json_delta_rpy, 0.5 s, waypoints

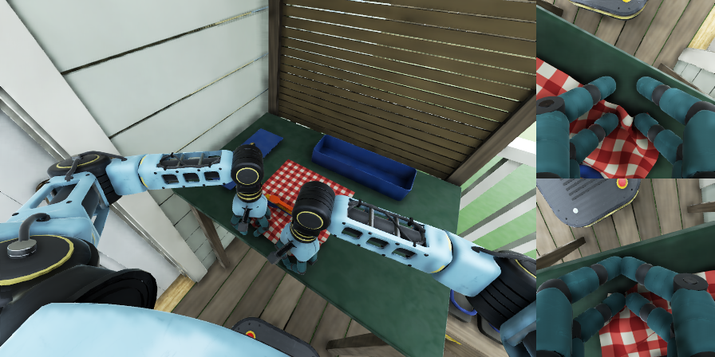R 316 45 835, -10 5 -99, 46 89 0, 0, tips 19 -8 128, 19 2 127, -19 7 129, -19 -8 129. L 355 178 837, -11 -3 -99, -26 97 0, 16, tips 19 17 131, 19 -16 131, -19 -14 131, -19 16 131. Base. Head 23 50. Camera 123 31 1366, 59 25 -76, 39 -92 0

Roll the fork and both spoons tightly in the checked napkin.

{"right": {"position": {"x": 0.4, "y": 0.3, "z": -1.0}, "rotation": {"roll": 0.0, "pitch": 0.2, "yaw": 0.0}, "thumb": {"thumb_x": 0.0, "thumb_y": 13.9, "thumb_z": -7.4}, "index": {"index_x": 0.0, "index_y": -21.0, "index_z": -14.0}, "middle": {"middle_x": 0.0, "middle_y": -24.0, "middle_z": -14.4}, "ring": {"ring_x": 0.0, "ring_y": 25.0, "ring_z": -15.1}}, "left": {"position": {"x": 2.0, "y": -6.6, "z": -4.3}, "rotation": {"roll": -0.2, "pitch": 0.5, "yaw": 0.0}, "grip": 0.00, "thumb": {"thumb_x": 0.0, "thumb_y": -17.0, "thumb_z": -6.6}, "index": {"index_x": 0.0, "index_y": 26.7, "index_z": -11.5}, "middle": {"middle_x": 0.0, "middle_y": 26.3, "middle_z": -12.0}, "ring": {"ring_x": 0.0, "ring_y": -27.1, "ring_z": -12.0}}, "base": {"forward": 0.0, "left": -0.1, "turn_left": 0.0}, "head": {"pan": -0.1, "tilt": 0.1}}
